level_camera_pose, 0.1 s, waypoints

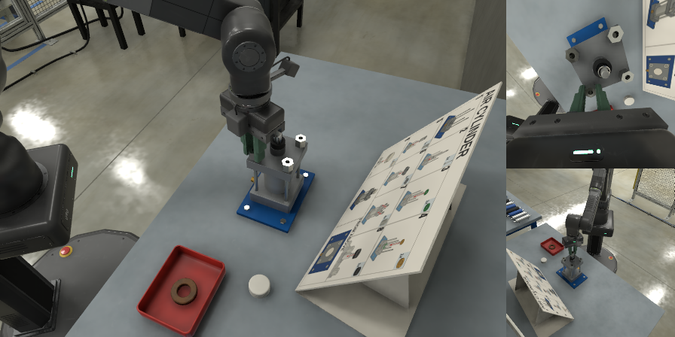R -20 500 476, 0 100 0, 71 0 -70, 18. Base. Camera 660, -3 76 65, 100 4 0
R495625369500600500571500430018 B500500500

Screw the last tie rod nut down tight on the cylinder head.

R495625369500600500508500400000 B501500500
